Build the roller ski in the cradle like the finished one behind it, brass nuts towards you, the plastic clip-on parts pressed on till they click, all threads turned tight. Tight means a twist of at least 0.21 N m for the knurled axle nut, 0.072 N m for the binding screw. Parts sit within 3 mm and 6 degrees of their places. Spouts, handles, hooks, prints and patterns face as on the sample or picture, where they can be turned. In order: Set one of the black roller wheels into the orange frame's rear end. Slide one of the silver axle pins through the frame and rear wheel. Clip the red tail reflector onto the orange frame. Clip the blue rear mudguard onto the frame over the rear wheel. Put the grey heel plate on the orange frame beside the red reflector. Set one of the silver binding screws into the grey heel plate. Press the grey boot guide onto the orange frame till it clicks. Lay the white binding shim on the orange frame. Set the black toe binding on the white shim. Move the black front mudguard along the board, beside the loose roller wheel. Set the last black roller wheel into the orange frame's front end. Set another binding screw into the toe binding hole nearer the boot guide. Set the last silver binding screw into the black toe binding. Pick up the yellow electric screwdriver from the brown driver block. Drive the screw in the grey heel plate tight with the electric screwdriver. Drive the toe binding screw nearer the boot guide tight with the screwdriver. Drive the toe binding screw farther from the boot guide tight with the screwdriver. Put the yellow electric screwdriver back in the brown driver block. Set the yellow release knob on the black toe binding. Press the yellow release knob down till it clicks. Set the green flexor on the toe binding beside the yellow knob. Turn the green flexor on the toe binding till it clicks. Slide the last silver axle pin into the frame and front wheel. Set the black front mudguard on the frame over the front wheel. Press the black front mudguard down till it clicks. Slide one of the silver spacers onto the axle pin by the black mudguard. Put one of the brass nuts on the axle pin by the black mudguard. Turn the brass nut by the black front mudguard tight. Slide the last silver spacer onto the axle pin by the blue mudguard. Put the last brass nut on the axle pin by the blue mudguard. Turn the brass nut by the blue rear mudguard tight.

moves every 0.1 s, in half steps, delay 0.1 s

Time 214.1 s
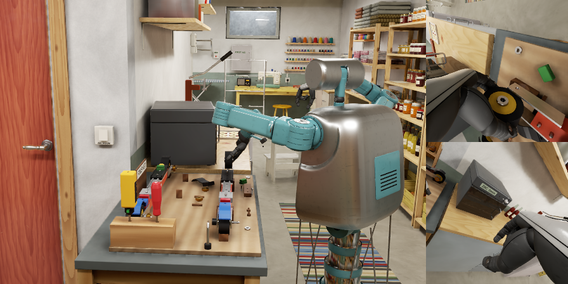C512 R612568793485598510417482553021t515522625i515572626m506544574e703561773 L521624739434570472495459409073t515497625i524409625m507409625e514563671

L502532501
L500532500
L500532500e503512505
L500532500
L502522501
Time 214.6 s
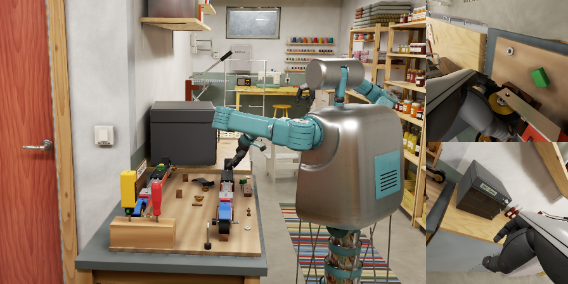C512 R612568793485598510417482553021t515522625i515572626m506544574e703561773 L521633739434570472495459409073t515497625i524409625m507409625e514567672

L502514501
L500512500
Li500513500m499512499
hold
hold
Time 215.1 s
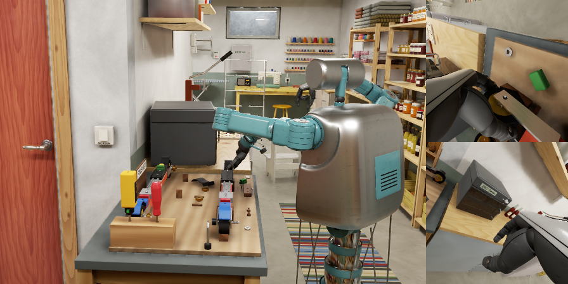C512 R612568792485598510417482553021t515522625i515572626m506544574e703561773 L521634739434570473495460408073t515499624i523411625m506410625e514568672

Lt501485500i500506500m500506499
Lt499500500i501500500m501500500
Lt500501500i500499500m501499500
Lt500500501i500497500m501497500
Lt501500500i501496500m500497500
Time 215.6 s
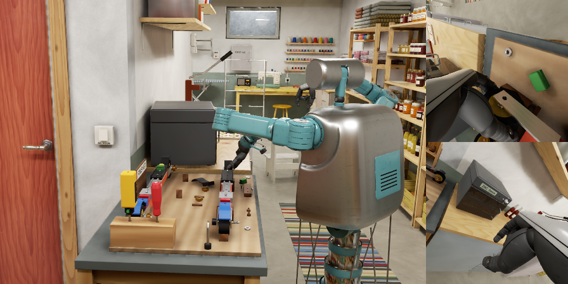C512 R612568793485598510417482553021t515522625i515572626m506544574e703561773 L521635739434570473495460408077t514503624i522412625m506410625e514569672

Li501494500m500496500
Lt500504500i502486500m500492500
Lt500505500i503484500
Li504482499
Lt500499500i504480497
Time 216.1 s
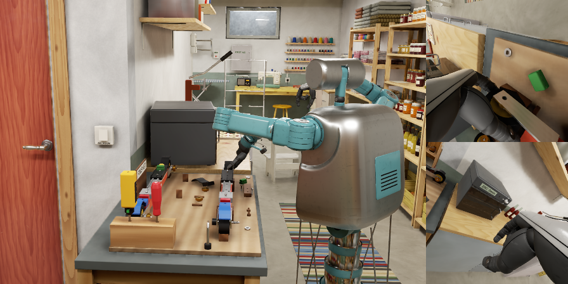C512 R612568792485598510417482553021t515522625i515572626m506544574e703561773 L521634739434570473495460408087t515508624i521412627m506401625e514568672

L499506502i505478495
L505502504i505476493
L514488509i506475492
L527470515i506474491
L530452516i501495497
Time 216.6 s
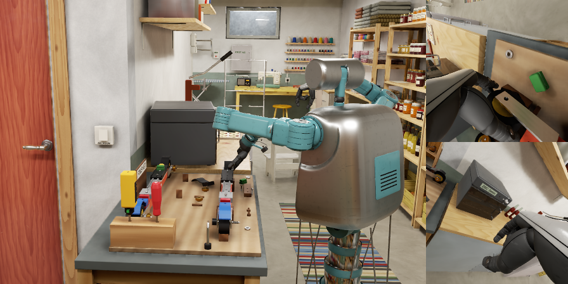C512 R612568793485598510417482553021t515522625i515572626m506544574e703561773 L523632739434570473495459409094t515506624i526394624m506401625e515568673

L530440512i498505501
L523430507i497508502
L515418507i498504501e513452504
L507422504i499500499e509450497
L502440501i500498499e506466496
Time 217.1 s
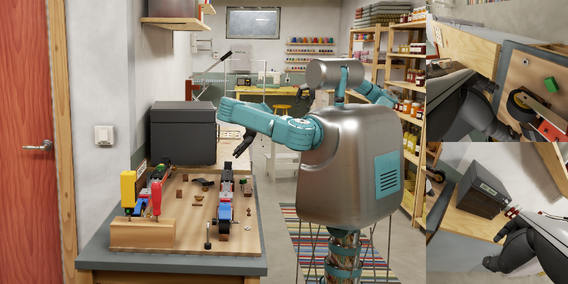C512 R612568793485598510417482553021t515522625i515572626m506544574e703561773 L529614742434570472495459409090t515506624i524402627m506400625e518559675

L501466498
hold
hold
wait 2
B500500501
B497497510
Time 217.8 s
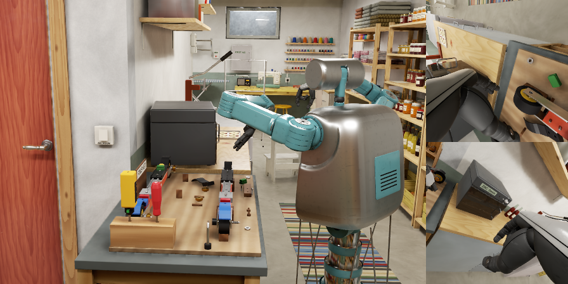C512 R612568793485598510417482553021t515522625i515572626m506544574e703561773 L529608742434570472495459409089t515506624i523404627m506400625e519554675

B492492527
B487488545
B484485556
B484483559
L499500502 B485484555
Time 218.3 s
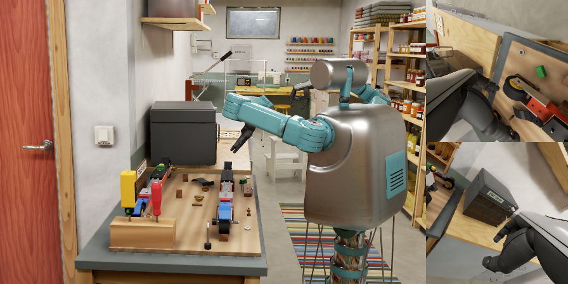C512 R602568789484598508411482543021t515522625i515572626m506544574e695561780 L526608729438570465506459409089t515506624i523404627m506400625e524555661

B488488543
B493493526
hold
hold
hold
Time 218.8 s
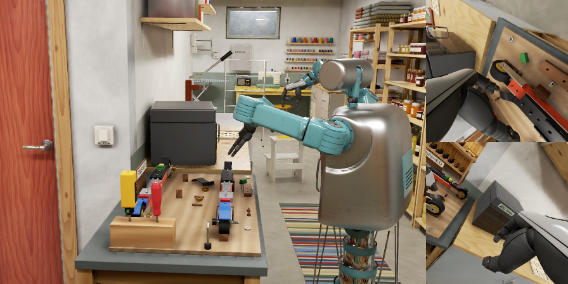C512 R592568783483598506406482531021t515522625i515572626m506544574e685561788 L525608714443570457518459411089t515506624i523404627m506400625e532555646

hold
hold
hold
L501506496504500495500t500497500i500494498m500502500
L504512493509500490500t500491500i500499498m500508500
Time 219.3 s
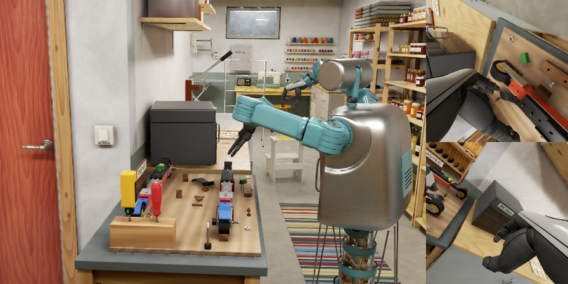C512 R592568784483598506407482531021t515522625i515572626m506544574e685561788 L525608714443570457518459411089t515506624i523404627m506400625e532555646

L507522485516498484500t500487500i500504498m500512500
L511530480522498478500t500487500m500512500
L513534475526498473500t500487500i501508499m500512500
L513536473528496471500t500488500i501511500m500512500
L513538475528496471500t500488500i500513500m500512500
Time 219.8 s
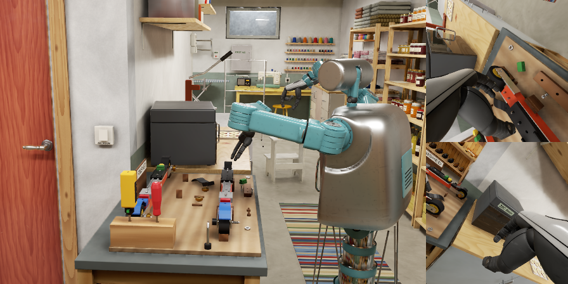C512 R592568784483598506407482531021t515522625i515572626m506544574e685561788 L528614711456584468514471405065t515491624i523408625m506414625e527561635

L511540474528498471500t500490500i500512500m500512500
L511540474528498471500t500491500i500512500m500512500
L511538474526498473500t500492500i500512500m500511500e495540425
L511538478522498478500t500491500i500512500m500505500
L508540484516498482500t500498500i500505500m500504500
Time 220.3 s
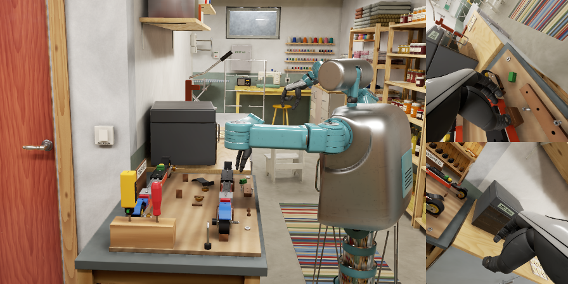C512 R592568784483598506407482531021t515522625i515572626m506544574e685561788 L532625705480597491511493401032t515476624i524427625m506432625e523573616

L504532493509498490500t500497500i500505500
L501520498i500501500
L500510500t501490498i499505499m500505498
Lt500499500i500501500m500501500
Lt501492498i499505499m500504499
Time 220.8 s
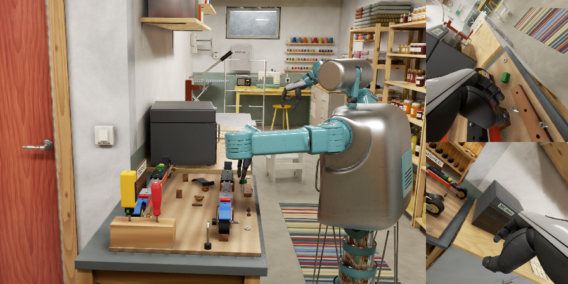C512 R592568784483598506407482531021t515522625i515572626m506544574e685561788 L533632703488599498512500401019t515470624i524435625m506437625e523578609

Lt500503501i500500501m500498501
hold
L500502500
L500508500501500498500
L502516501
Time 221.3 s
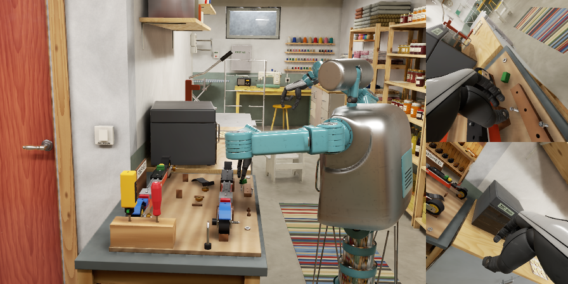C512 R592568784483598506407482531021t515522625i515572626m506544574e685561788 L533632703487599498512500401017t515469624i523437626m506437625e523578609

L500524500
L502530501
L502530501
L500526500
L500518500
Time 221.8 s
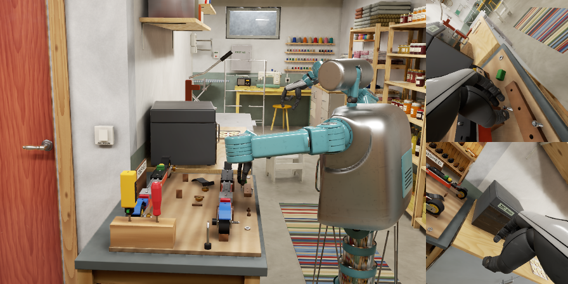C512 R592568784483598506407482531021t515522625i515572626m506544574e685561788 L533638703488599499512500401018t515470624i523437626m506437625e524582609

L500510500
hold
hold
Lt500497500i500505499m500503500
Lt500495500i500507499m500505500
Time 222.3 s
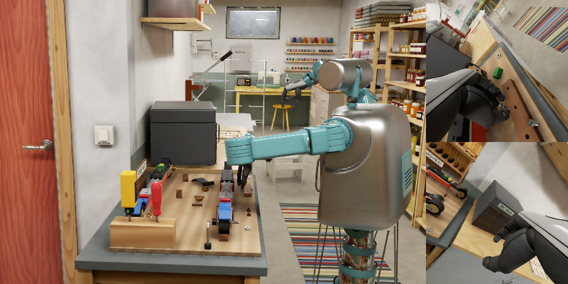C512 R592568784483598506407482531021t515522625i515572626m506544574e685561788 L533641703488599499512500401018t515470624i523437626m506437625e524583609

Lt500495500m500505500
Lt500495500i500505500m500505500
Lt500495500i500504500m500505500
Lt500495500i500504500m500505500
Lt499495500i500505500m500505500
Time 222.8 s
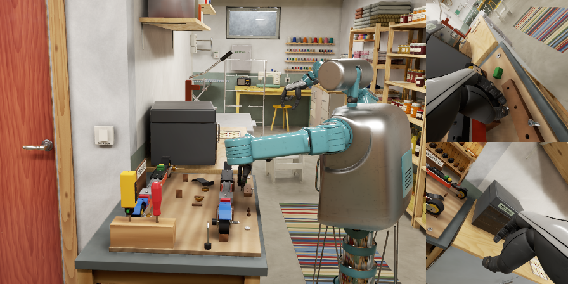C512 R592568784483598506407482531021t515522625i515572626m506544574e685561788 L533641703488599499512500401004t516463625i524445625m506444626e524583609

Lt500498499i500501500m500501499
Lt500497499
hold
Lt500497499
hold
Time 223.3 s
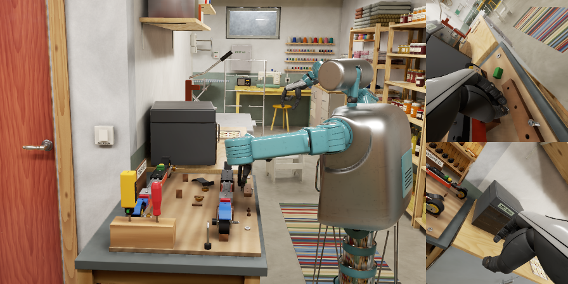C512 R592568784483598506407482531021t515522625i515572626m506544574e685561788 L533641703488599499512500401002t515462625i524446626m507445625e524583609

hold
L500498500
L500494500
L500488500
L500482500
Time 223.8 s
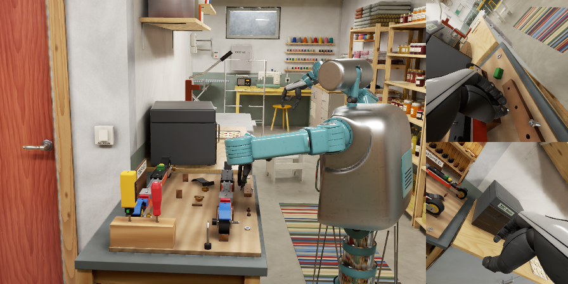C512 R592568784483598506407482531021t515522625i515572626m506544574e685561788 L533640703488599499512500401002t515462624i524445626m507444625e524583609

L500480500
L500478500
L500472500500502500500
L500466500e498474499
L500452500500502500500
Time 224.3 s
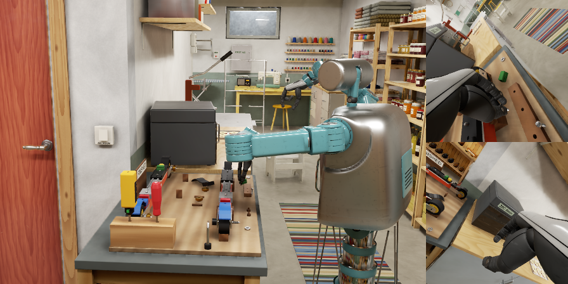C512 R592568784483598506407482531021t515522625i515572626m506544574e685561788 L533634703488599499512500401002t515462624i524445626m507444625e524580609

L498434499500504500500
L497424497500506500500
L494426492500506500500
L482442477500506500500
L469462460500506500500
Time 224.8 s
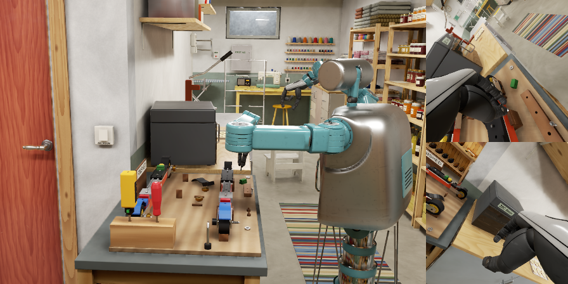C512 R592568784483598506407482531021t515522625i515572626m506544574e685561788 L532617702488599499507500400002t515461624i524445626m507444625e523571607

L459482445500508500500
L454494436500510500500
L452500434498510499500
L455502437498510499500e519500443
L466508451500510500500
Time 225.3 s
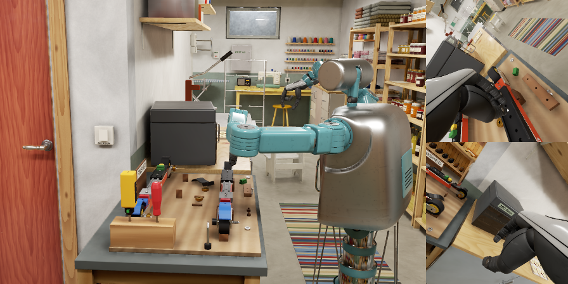C512 R592568784483598506407482531021t515522625i515572626m506544574e685561788 L521613686488599500499500400002t515461624i524445626m507444625e527571592

L475514467500508500500
L487518483
L496516494
hold
hold
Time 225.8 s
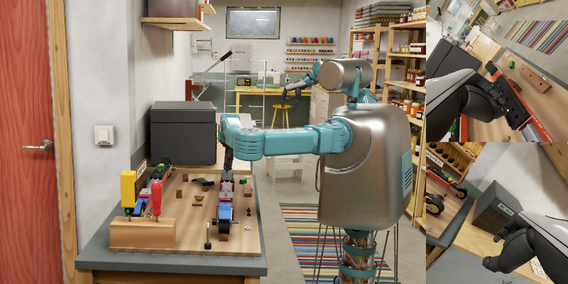C512 R592568784483598506407482531021t515522625i515572626m506544574e685561788 L517617680488599501495500400002t515461624i524445626m507444625e529572585

hold
L501504498502500494500
L501508496504500489500
L501510496505500485500
L501510496505500485500
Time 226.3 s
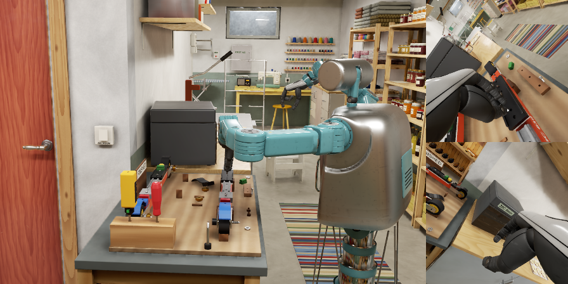C512 R592568784483598506407482531021t515522625i515572626m506544574e685561788 L517618680493600502495502400002t515461624i524445626m507444625e530573585

hold
hold
hold
L500502500
hold
L499504502
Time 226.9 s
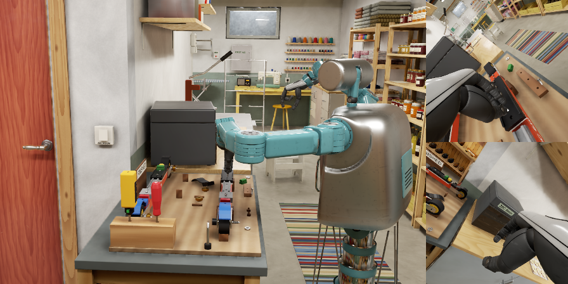C512 R592568784483598506407482531021t515522625i515572626m506544574e685561788 L517619679499600504495504400002t515461624i524445626m507444625e530574584

L499506504
L499508504
L497506503
L497504503
hold
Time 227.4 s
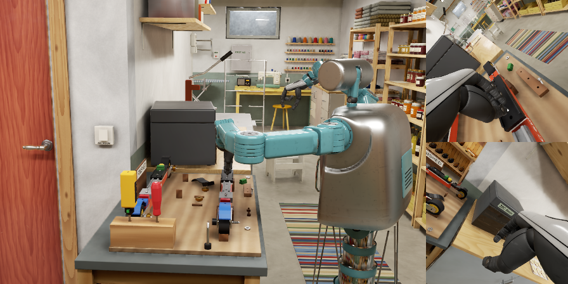C512 R592568784483598506407482531021t515522625i515572626m506544574e685561788 L517620680499600504495504400002t515461624i524445626m507444625e530575584

L500502500
L501504498
L501504498
L501504498
hold
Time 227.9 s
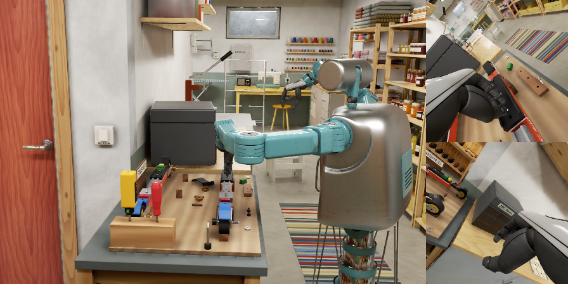C512 R592568784483598506407482531021t515522625i515572626m506544574e685561788 L517621680499600504495504400002t515461624i524445626m507444625e530575585

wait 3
L500502500
L500506500
L500510500
L500510500
L500508500
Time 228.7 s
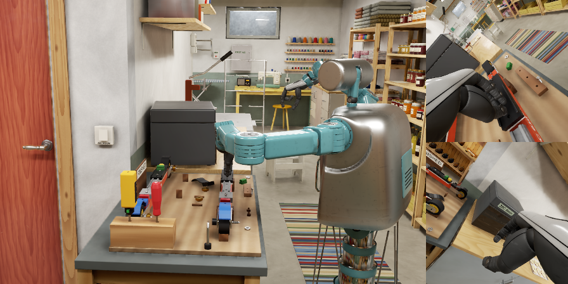C512 R592568784483598506407482531021t515522625i515572626m506544574e685561788 L517622680499600504495504400002t515461624i524445626m507444625e530575584

L500506500
L500504500
hold
hold
hold
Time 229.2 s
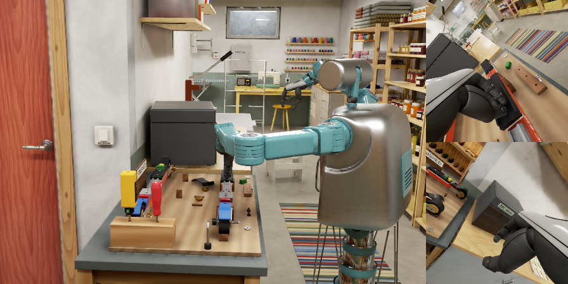C512 R592568784483598506407482531021t515522625i515572626m506544574e685561788 L517624680499600504495504400002t515461624i524445626m507444625e530576584

hold
Lt501499500m500501500
Lt500499500m500501500
Lt500501500i500499500m500499500
Lt500501500i500498500m500498500
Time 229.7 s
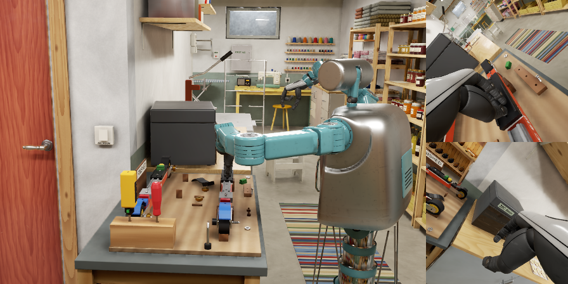C512 R592568784483598506407482531021t515522625i515572626m506544574e685561788 L517624680499600504495504400002t516462625i524445626m507444626e530576584

Lt500502500i500497500m500497500
Lt500503500i500497500m500497500
Lt500506500i500493500m500494500
Lt500506500m500494500
Lm500496500
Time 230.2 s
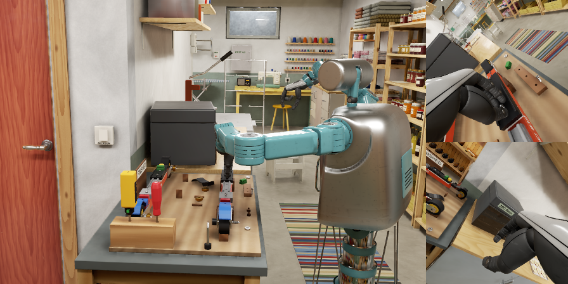C512 R592568784483598506407482531021t515522625i515572626m506544574e685561788 L517624680499600504495504400012t516466625i524440626m507439625e530576584

hold
hold
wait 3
L500492500
L502484501
L508474502500502500500
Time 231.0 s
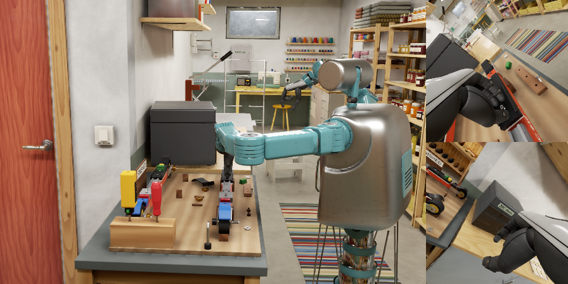C512 R592568784483598506407482531021t515522625i515572626m506544574e685561788 L517623680499600504495504400018t516470625i524437626m507436626e530576584

L517472506499504502500
L539490515499508504500
L560510524498512508500e492494516
L571526527498514508500
L573530528499514508500
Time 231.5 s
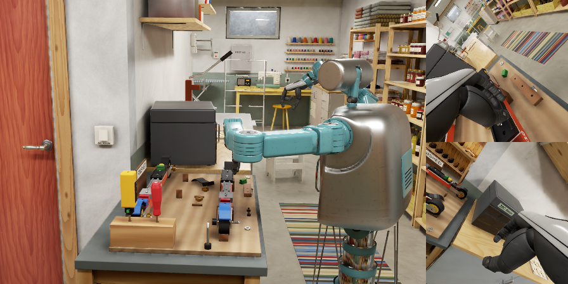C512 R592568784483598506407482531021t515522625i515572626m506544574e685561788 L526621684495600503488502401018t516470625i524437626m507436626e529574586

L572534526499512508500
L564532523498512508500
L549530518498510506500
L534532511499506504500
L517526506
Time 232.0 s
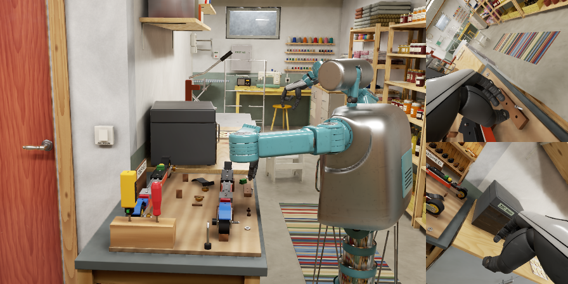C512 R592568784483598506407482531021t515522625i515572626m506544574e685561788 L542629690489599502478500402018t516470625i524437626m507436626e526577594

L506516502500502500500
L500508500
hold
hold
hold
L500506500
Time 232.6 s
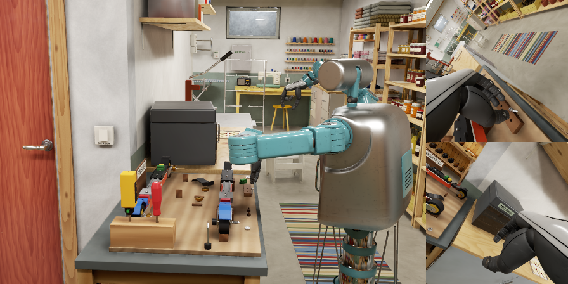C512 R592568784483598506407482531021t515522625i515572626m506544574e685561788 L544632690488599502477500403018t516470625i524437626m507436626e526579596

L497512501502498501500
L497520501
L498526499
L500530500
L500528500
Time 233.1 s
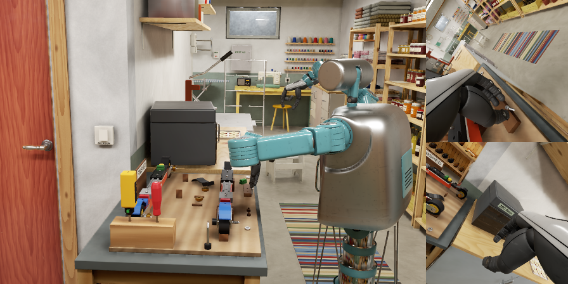C512 R592568784483598506407482531021t515522625i515572626m506544574e685561788 L543637690488599503478500403018t516470625i524437626m507436626e526581596

L502522501e499504502
L500514500
hold
hold
Lt500496500i500504500m500503500
Lt500494500i500506500m500506500
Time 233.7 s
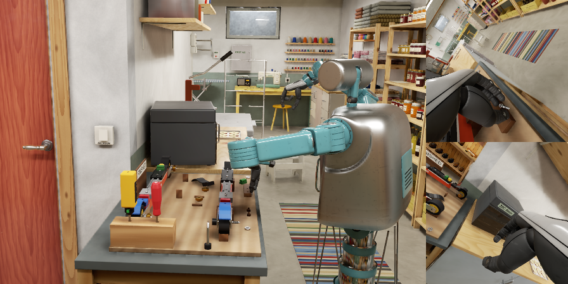C512 R592568784483598506407482531021t515522625i515572626m506544574e685561788 L543641690488599503478500403018t516470625i524437626m507436626e526582596

Lt500494500i500506500
Lt499494500i500506500m500506500
Lt499495500i500506500m500506500
Lt500495500i500506500m500506500
Lt500498499i500503499m500501499
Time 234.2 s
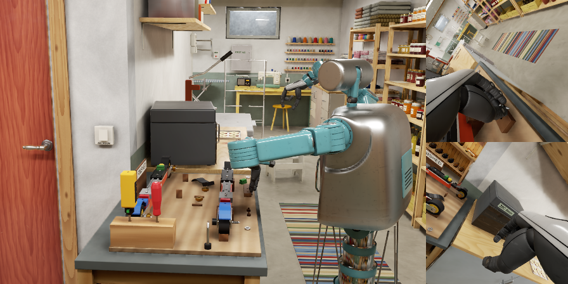C512 R592568784483598506407482531021t515522625i515572626m506544574e685561788 L543641690488599503478500403003t515462625i524445626m507444626e526582596

Lt501496499i499502499m500501499
hold
Li499500499
Lt500497499
hold
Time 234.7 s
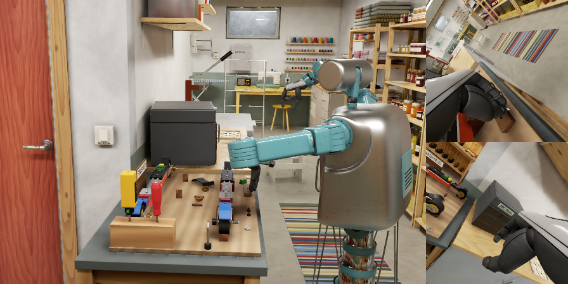C512 R592568784483598506407482531021t515522625i515572626m506544574e685561788 L543641690488599503478500403001t515461625i524446626m507445626e526582596

hold
L500496500
L500490500
L500484500
L500480500
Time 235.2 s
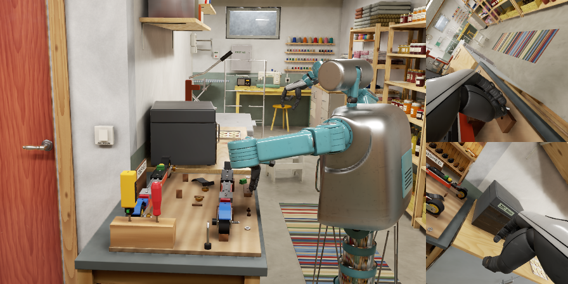C512 R592568784483598506407482531021t515522625i515572626m506544574e685561788 L543640690488599503478500403002t515461625i524445625m507445626e526582596

L500478500
L496474501
L489470503500498500500
L473464506500494500500
L455456510500490500500
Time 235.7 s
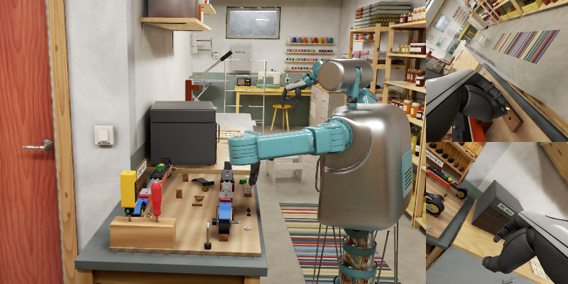C512 R592568784483598506407482531021t515522625i515572626m506544574e685561788 L542634690488599503478500402002t515461625i524445625m507445626e526579596

L439448512500488500500
L435446512500488500500
L435448512500488500500
L435448512500488500500
L444460511500488500500e498478514
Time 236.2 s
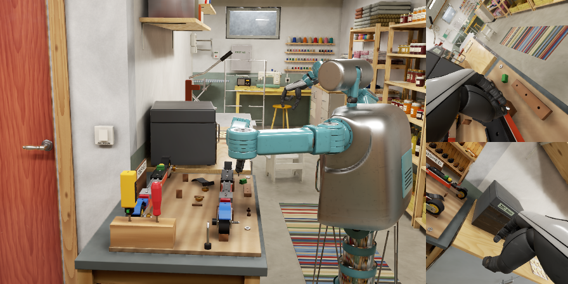C512 R592568784483598506407482531021t515522625i515572626m506544574e685561788 L527621693488599502488500401002t515461625i524445625m507445626e525574597

L457478509499490502500
L473496506
L487508502500498500500
L496510501
hold
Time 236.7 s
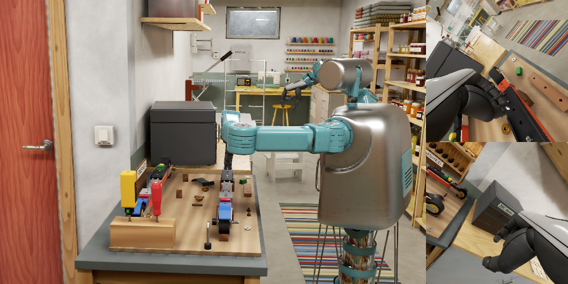C512 R592568784483598506407482531021t515522625i515572626m506544574e685560788 L517616695488599501495500400002t515461625i524445625m507445626e525571599

hold
hold
L503502499
L503504499
L503508499
L503510499501500498500
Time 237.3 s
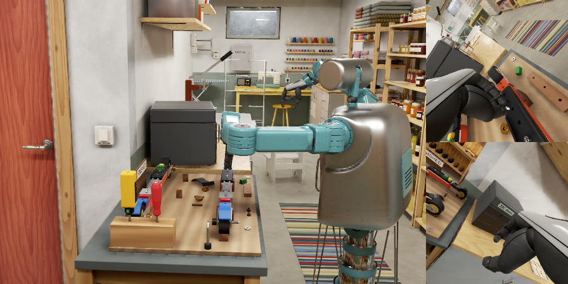C512 R592568784483598506407482531021t515522625i515572626m506544574e685560788 L518617695488599501495500400002t515461625i524445625m507445626e525572599

L503510497
L503508497
hold
hold
hold
